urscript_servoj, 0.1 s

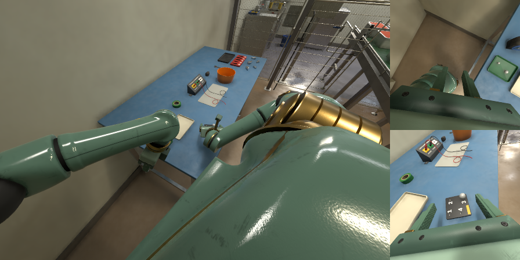R joints 9 69 -58 120 21 -108 -22, 333 -473 56, 51 -67 -53, -80 -60 -2, 94. L joints 90 -21 -107 79 120 -121 -10, 350 -102 161, 25 35 -90, 48 -86 -20, 34. Torso joints 424. Camera 89 -58 605, 41 -48 -78, -75 -66 0
servoj([0.1604, 1.1996, -1.0174, 2.0864, 0.3689, -1.8881, -0.3791]) # right
rq_move(37) # right
servoj([1.5695, -0.3697, -1.8643, 1.3837, 2.0997, -2.1040, -0.1786]) # left
rq_move(175) # left
set_torso([0.424])

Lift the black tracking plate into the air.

servoj([0.1620, 1.1772, -1.0282, 2.0507, 0.3472, -1.8699, -0.3848]) # right
